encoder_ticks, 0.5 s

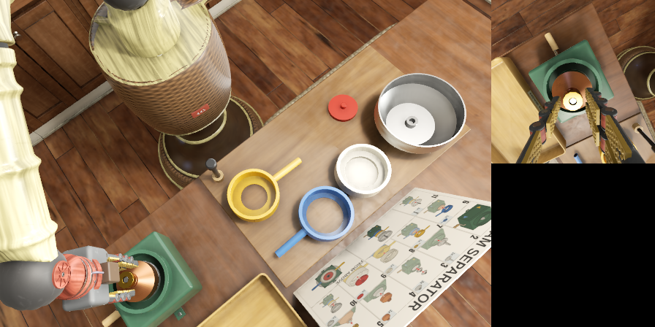R joints 31 25 19 81 -1 56 -100, 571 -354 218, -1 1 -100, -93 36 1, 42. Torso joints 190. Camera 764 -96 939, -34 10 -94, 54 83 -11
2403,2331,2265,2964,2036,2685,915,42,190

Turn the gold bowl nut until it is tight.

2404,2325,2270,2967,2036,2681,221,42,190
